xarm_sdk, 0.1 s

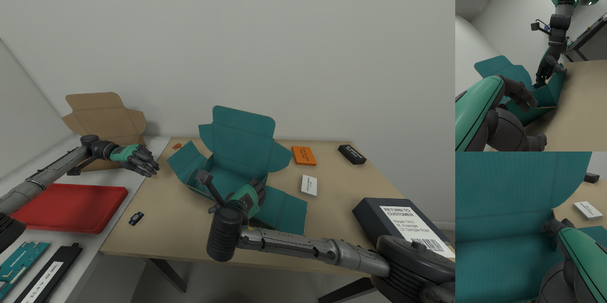R 454 37 43, 49 36 -79, 65 -76 6, 96, tips 15 -36 106, 21 129 107, 5 131 108, -13 134 102, -30 124 85. L 500 329 71, 0 -67 -74, 15 73 -67, 41, tips 15 -19 124, 24 -74 126, 6 -74 126, -10 -40 66, -22 -39 60. Base. Head 7 29. Camera 171 12 453, 77 11 -63, 12 -99 -2
right.set_servo_cartesian([454.0, 36.9, 43.4, 176.0, -37.3, 43.3])
right.set_gripper_position(850)
right.move_thumb(14.8, -36.3, 105.7)
right.move_index(21.2, 129.5, 107.1)
right.move_middle(4.8, 131.1, 108.3)
right.move_ring(-13.4, 134.1, 102.4)
right.move_little(-30.4, 124.1, 84.6)
left.set_servo_cartesian([499.8, 328.6, 70.7, -137.9, 5.4, 173.6])
left.set_gripper_position(359)
left.move_thumb(14.9, -18.8, 124.4)
left.move_index(23.6, -74.4, 125.6)
left.move_middle(6.0, -74.4, 125.5)
left.move_ring(-10.0, -40.2, 66.1)
left.move_little(-21.6, -38.8, 59.7)
base.move(0.0, 0.0, 0.0)
head.move(7.0, 28.5)

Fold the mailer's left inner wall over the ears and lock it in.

right.set_servo_cartesian([455.4, 36.8, 38.9, 178.4, -37.8, 41.6])
right.move_thumb(14.8, -36.7, 105.8)
right.move_index(21.5, 130.1, 107.1)
right.move_middle(-19.2, 144.5, 94.1)
right.move_ring(3.6, 100.1, 115.3)
right.move_little(-30.2, 124.4, 83.8)
left.set_servo_cartesian([501.2, 327.8, 70.2, -138.0, 5.3, 173.6])
left.set_gripper_position(356)
left.move_thumb(15.0, -18.9, 124.4)
left.move_index(23.6, -73.9, 125.6)
left.move_middle(6.4, -74.3, 125.8)
left.move_ring(-10.0, -40.2, 66.2)
left.move_little(-21.4, -38.8, 59.7)
base.move(0.1, -0.1, 0.0)
